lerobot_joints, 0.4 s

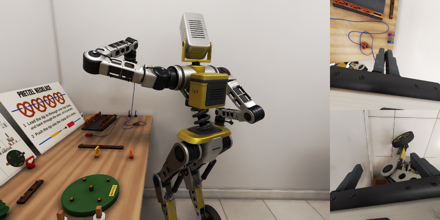R joints -57 0 19 135 15 -80 94, 80 -302 661, 0 -2 -100, -96 30 0, 110. L joints 125 71 -90 129 100 -94 -69, 369 256 1088, 40 -3 -91, 72 -61 34, 6. Torso joints 362. Base. Camera -709 678 1208, 80 -53 -27, -54 -84 4
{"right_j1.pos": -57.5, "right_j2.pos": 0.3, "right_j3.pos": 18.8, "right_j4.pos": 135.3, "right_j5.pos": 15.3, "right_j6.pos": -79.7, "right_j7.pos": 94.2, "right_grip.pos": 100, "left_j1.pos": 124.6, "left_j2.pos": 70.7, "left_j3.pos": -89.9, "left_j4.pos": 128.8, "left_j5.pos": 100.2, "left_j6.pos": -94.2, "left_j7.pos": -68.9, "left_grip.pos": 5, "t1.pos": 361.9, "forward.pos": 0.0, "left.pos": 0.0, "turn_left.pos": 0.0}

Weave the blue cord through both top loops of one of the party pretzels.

{"right_j1.pos": -57.5, "right_j2.pos": 0.3, "right_j3.pos": 18.8, "right_j4.pos": 135.2, "right_j5.pos": 15.3, "right_j6.pos": -79.6, "right_j7.pos": 94.2, "right_grip.pos": 100, "left_j1.pos": 110.5, "left_j2.pos": 64.9, "left_j3.pos": -100.5, "left_j4.pos": 119.4, "left_j5.pos": 93.7, "left_j6.pos": -86.0, "left_j7.pos": -74.4, "left_grip.pos": 0, "t1.pos": 362.4, "forward.pos": 0.0, "left.pos": 0.0, "turn_left.pos": 0.0}
